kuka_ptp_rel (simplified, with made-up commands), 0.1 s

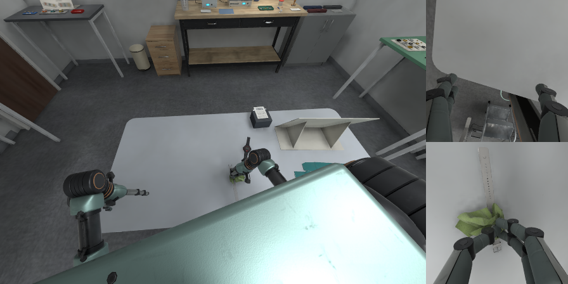R joints -19 16 104 34 -78 -73, 333 -235 46, 10 33 -94, 26 90 34, 0, tips 0 -1 145, 12 6 145, -12 7 148. L joints -8 13 124 14 -115 98, 353 275 184, 0 0 -100, 0 -100 0, 126, tips 0 75 145, 12 -74 147, -12 -74 147. Torso joints 826. Base. Head -20 57. Camera 117 -24 824, 51 -18 -84, -34 -94 0

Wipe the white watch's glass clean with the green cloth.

R: PTP_REL {A1 0.19, A2 -0.44, A3 -1.12, A4 -0.26, A5 0.72, A6 -0.63}
L: PTP_REL {A1 0.01, A2 -0.08, A3 0.01, A4 -0.10, A5 -0.03, A6 -0.05}
